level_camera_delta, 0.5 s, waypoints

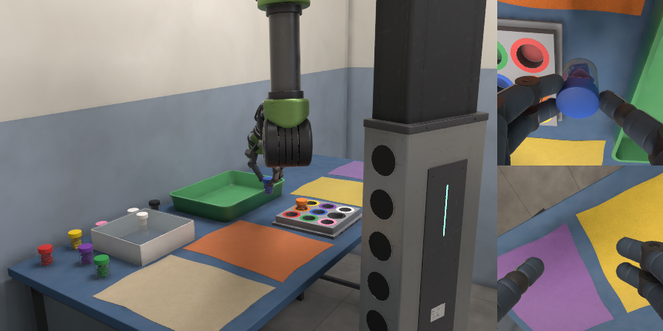R 540 326 1669, -1 100 0, -85 -1 -52, 60, tips 0 -39 145, 12 38 146, -12 38 146. L 43 415 1409, 12 98 16, -79 -1 61, 28, tips 0 23 145, 12 -22 146, -12 -23 147. Base. Camera 555, -1 26 97, 100 3 0

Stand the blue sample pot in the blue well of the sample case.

R500500500500500500501t500500499i500500500m500500500 L638510486500497500485t500490497i500508498m500509497 B500500500
